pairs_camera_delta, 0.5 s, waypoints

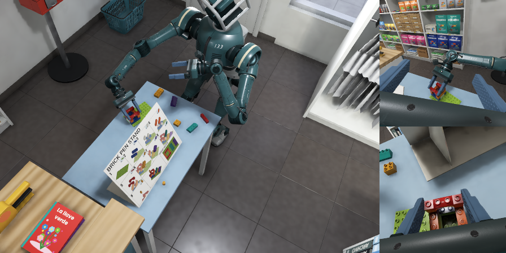R -305 -67 1661, 52 82 24, -71 57 -41, 62. L -80 -270 1458, -99 5 14, 8 -63 77, 110. Base. Camera 1447, 5 -54 -84

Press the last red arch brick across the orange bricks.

R: position x=+1 y=+7 z=+8 grip=-8 | base forward=+0 left=+0 turn_left=+0.0
